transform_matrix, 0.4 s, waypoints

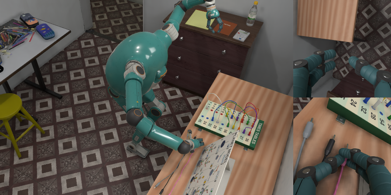R 555 -312 776, 11 75 -65, 86 25 45, 0, tips 0 -4 142, 12 3 144, -12 13 147. L 366 403 1078, 46 -21 -86, -89 -6 -46, 22, tips 0 20 145, 12 -19 146, -12 -19 147. Base. Camera 769 -1339 2193, -33 61 -72, 88 48 0
right matrix: -0.501 0.858 0.112 0.555 0.605 0.255 0.754 -0.312 0.619 0.445 -0.647 0.776; gripper: 0.000; thumb: 0.000 -0.004 0.142; index: 0.012 0.003 0.144; middle: -0.012 0.013 0.147
left matrix: -0.049 -0.888 0.457 0.366 -0.975 -0.055 -0.213 0.403 0.214 -0.456 -0.864 1.078; gripper: 0.022; thumb: 0.000 0.020 0.145; index: 0.012 -0.019 0.146; middle: -0.012 -0.019 0.147
base: 0.000 0.000 0.000

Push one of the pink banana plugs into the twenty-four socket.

right matrix: -0.758 0.627 0.182 0.551 0.547 0.459 0.700 -0.307 0.355 0.630 -0.691 0.845; thumb: 0.000 0.004 0.139; index: 0.012 -0.003 0.142; middle: -0.012 -0.003 0.141
left matrix: -0.049 -0.889 0.456 0.367 -0.976 -0.055 -0.213 0.402 0.214 -0.455 -0.864 1.078; thumb: 0.000 0.020 0.146; index: 0.012 -0.018 0.146
